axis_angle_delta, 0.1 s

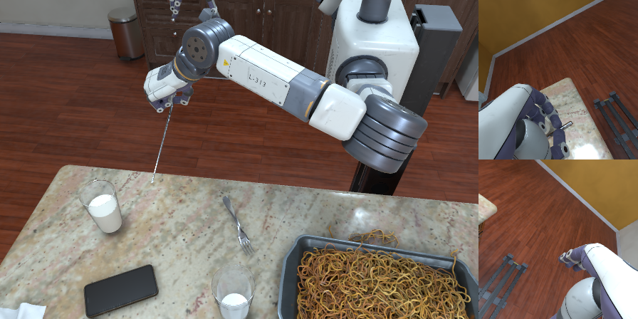R 520 6 347, 0 0 -100, 100 0 0, 96, tips 15 -12 123, 21 106 124, 4 106 125, -13 107 122, -28 104 102. L 502 349 303, 1 -23 -97, -100 -4 0, 0, tips 18 -36 106, 20 -52 107, 6 -45 63, -10 -43 56, -22 -42 51. Camera 264 971 811, 10 -68 -73, -99 -14 0

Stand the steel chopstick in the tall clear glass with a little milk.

right position: 0.0 0.0 0.0
left position: -0.9 2.1 5.1; rotation: -0.49 -0.07 0.87 9.2; thumb: 0.1 -1.0 -0.5; index: 0.2 1.0 -0.6; middle: 0.0 0.0 0.0; ring: 0.0 0.0 0.0; little: 0.0 0.0 0.0
